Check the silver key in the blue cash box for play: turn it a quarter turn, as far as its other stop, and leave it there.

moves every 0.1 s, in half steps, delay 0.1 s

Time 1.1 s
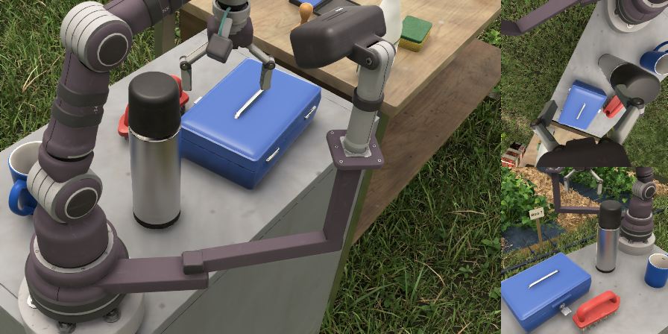C544 R502636428500600500401500488092e468598396

hold
R507504517499484497500
R520508542498458493500
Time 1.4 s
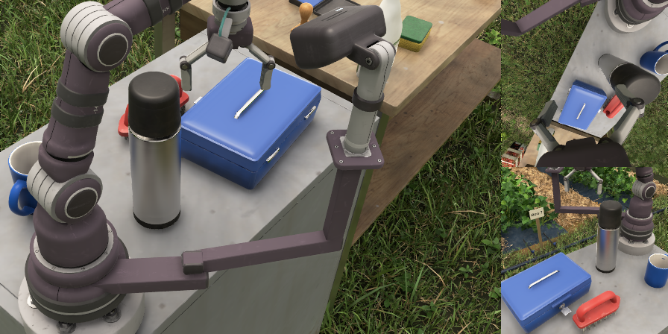C544 R502637428500600500401500487092e468598396

R530518570494428486500
R533528593490406478497
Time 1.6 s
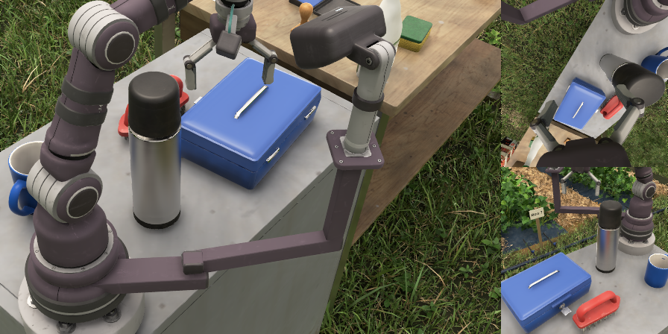C544 R505638434503600499405503469092e471600400

R526538603485390474500
R516546606482384471500
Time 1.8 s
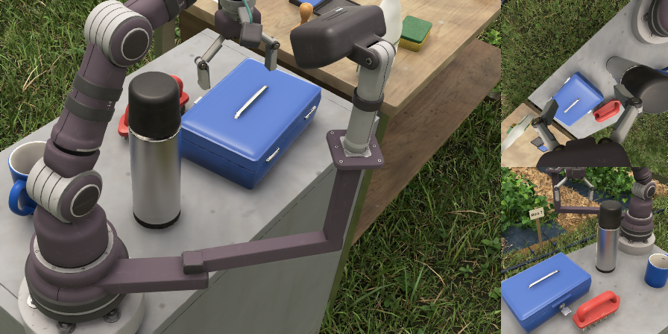C544 R507641442511599497420507441089e473604407

R505552602479384468500
R496556597477384465500
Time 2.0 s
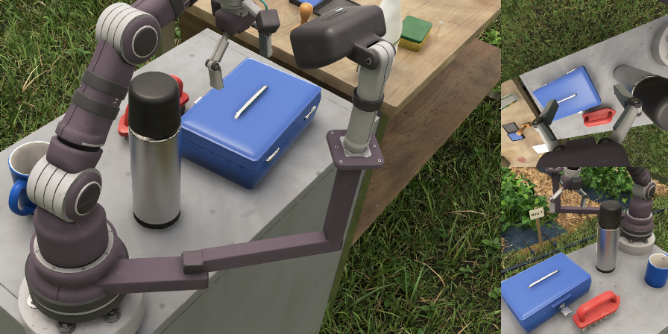C544 R508645451521598496445509417089e473609414

R488558591476384465500
R483558587474386464497
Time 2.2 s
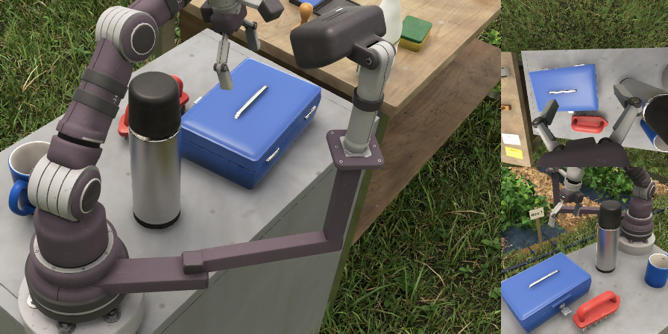C544 R507650459532595499477506403089e471612419

R476558581472386464500
R471558577470388461496
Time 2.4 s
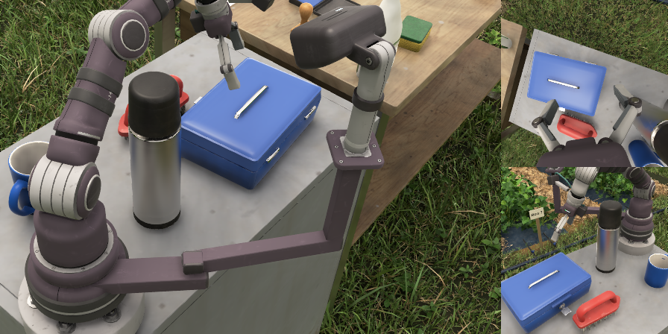C544 R506654464540592502503501400089e469614421

R469558570471388459500
R466554567472390457500
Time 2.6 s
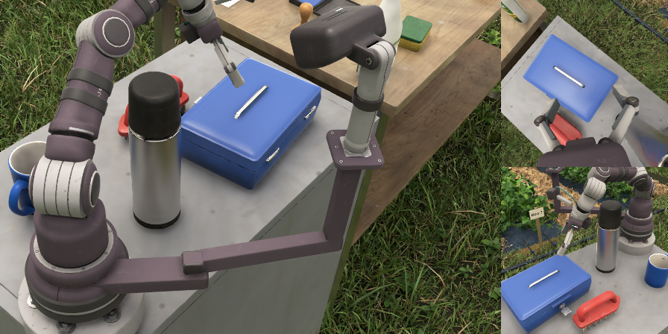C544 R503661472551586511542486410085e460620427

R465548562472390455500
R465544558473390454500e404562511
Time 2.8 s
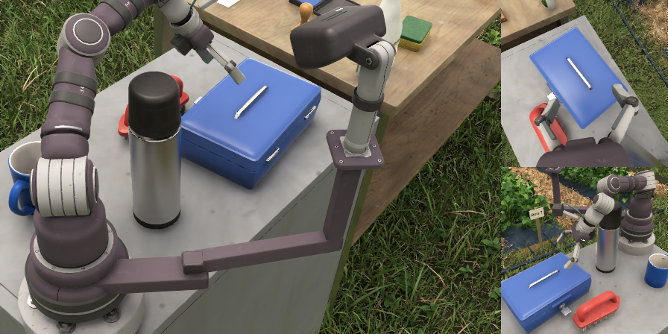C544 R500665478556580521566472430085e452625430

R464540554474390450500
R464538547475392448497
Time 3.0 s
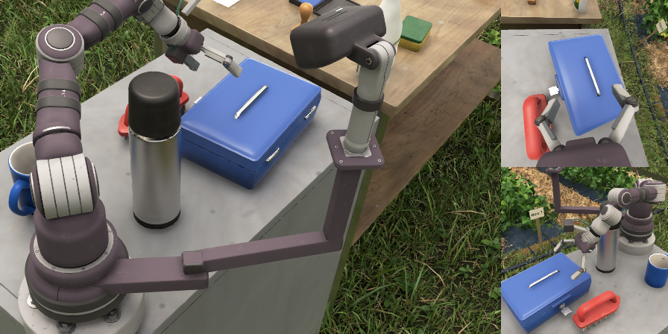C544 R497669482558574534580457457085e444631430

R466530540479404449500
R473524531482420457500
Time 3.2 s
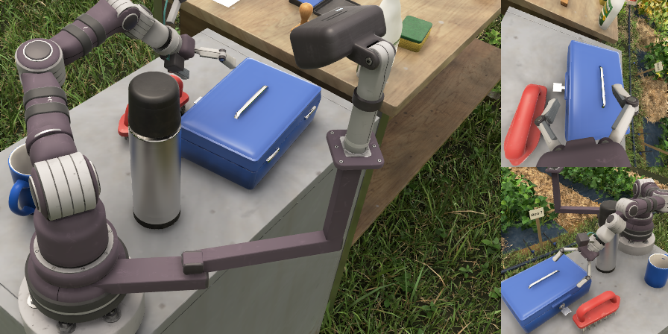C544 R494672486557568546580442485082e439637430

R481516519488444471500
R491508510494470486500
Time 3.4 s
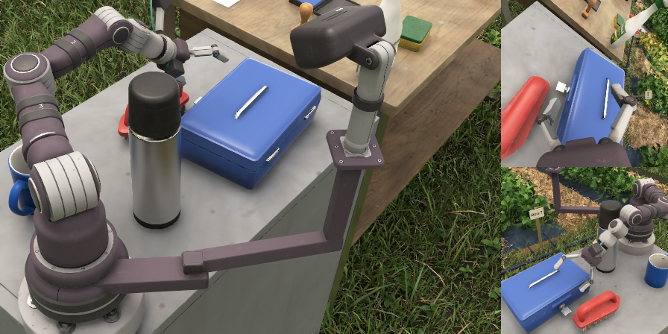C544 R492674488554564555575434504082e436641429

R497504503497488495500
R499500502
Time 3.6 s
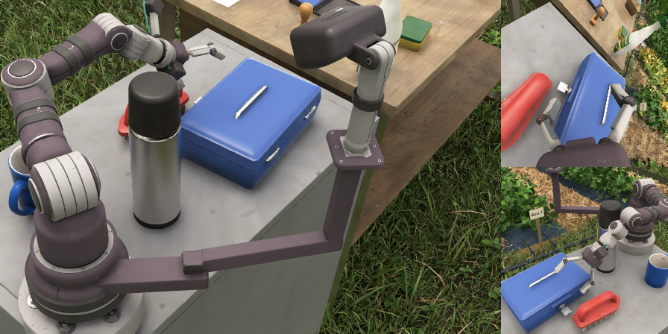C544 R491674488553563557573432508082e436641429

hold
R500500500
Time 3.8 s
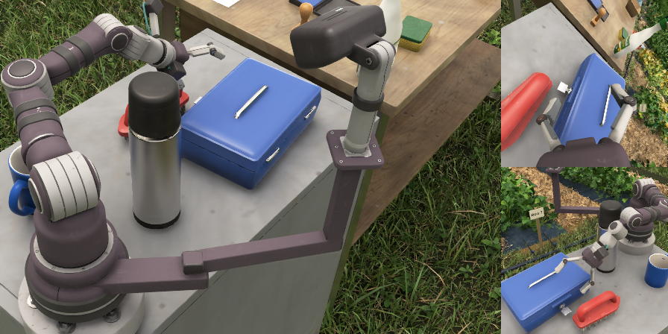C544 R491674489553563557573432508082e436641429

R502518501495496496500
R504546501489488488500
R508568507483480482500
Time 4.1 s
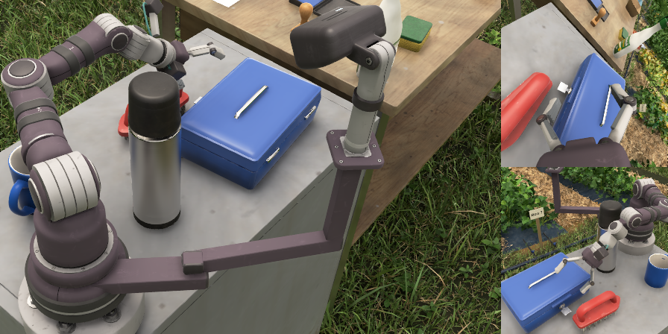C544 R492676489553563556572431510082e436643429

R513578512481478479500
R517570520484480484500
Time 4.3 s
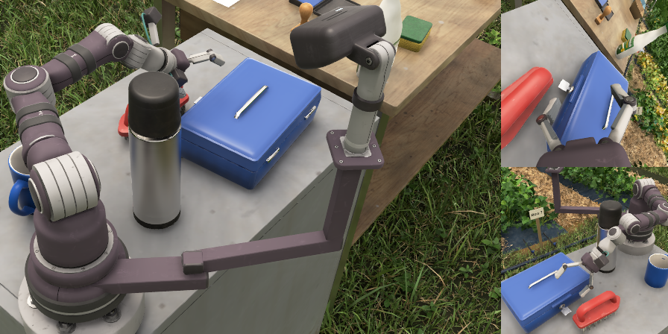C544 R492682489553563556567428518082e438648429

R517558526490488491500
R516542528496494494500
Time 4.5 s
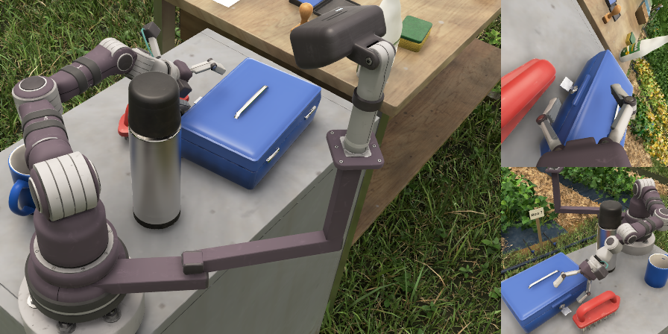C544 R493687491553563556563426524082e439650430

R515526526
R512518521
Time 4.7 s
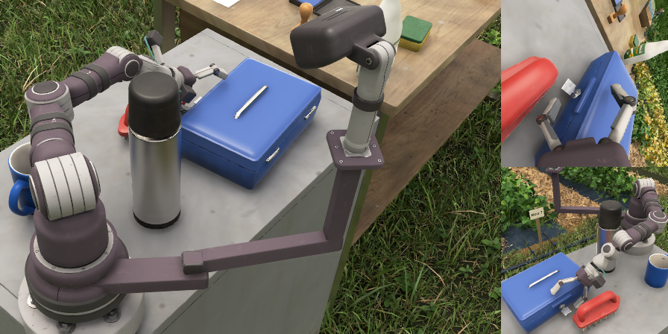C544 R495692494553563556560425527082e444652431

R510518514500500500490
R504516508499498502500
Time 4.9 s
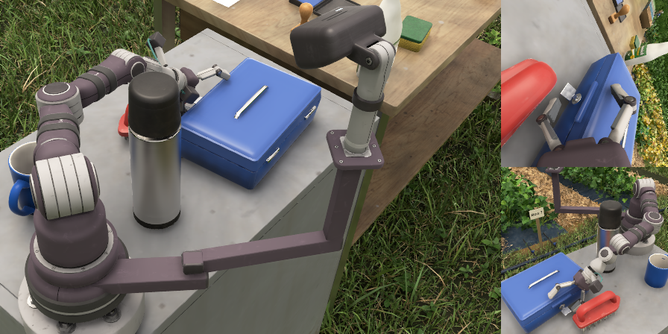C544 R496693496553563556560425527082e447652432

R502508501497498501479
R501504496493496502500
